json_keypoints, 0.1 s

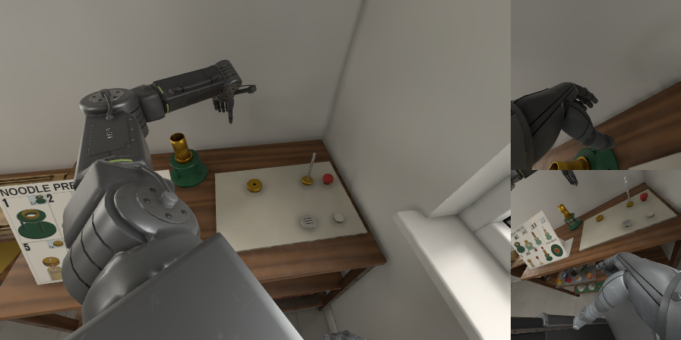R 204 -28 1015, -79 44 -43, 60 70 -39, 81, tips 13 -10 103, 18 89 104, 3 89 105, -11 90 102, -24 88 86. L 459 649 1063, -1 0 -100, -37 -93 1, 64, tips 13 -1 104, 18 -78 105, 4 -77 106, -11 -78 102, -23 -76 91. Base. Head 50 47. Camera 103 63 1502, 43 52 -73, 77 -64 0
{"right": {"points": [298.9, -81.3, 1065.9, 174.0, -63.2, 1034.2, 234.6, 7.2, 995.5], "thumb": [12.6, -10.3, 103.3], "index": [17.7, 89.0, 104.3], "middle": [3.3, 89.5, 105.3], "ring": [-10.5, 89.9, 102.2], "little": [-23.6, 87.8, 85.8]}, "left": {"points": [459.7, 648.8, 1183.5, 442.9, 609.6, 1063.7, 474.1, 687.6, 1063.3], "thumb": [12.8, -1.0, 104.4], "index": [17.7, -77.8, 105.3], "middle": [3.6, -77.4, 105.6], "ring": [-10.8, -77.7, 101.9], "little": [-22.8, -75.8, 91.4]}, "base": [0.0, 0.0, 0.000], "head": [0.880, 0.823]}

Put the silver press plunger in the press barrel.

{"right": {"points": [299.0, -81.2, 1065.8, 174.1, -63.1, 1034.2, 234.6, 7.4, 995.5]}, "left": {"points": [514.9, 605.3, 1176.7, 495.2, 568.7, 1056.6, 533.7, 643.1, 1056.8], "thumb": [12.7, -0.3, 104.4], "index": [17.8, -77.9, 105.4], "middle": [3.2, -77.9, 105.6], "ring": [-10.8, -77.8, 101.9], "little": [-23.5, -78.6, 89.9]}, "head": [0.878, 0.823]}
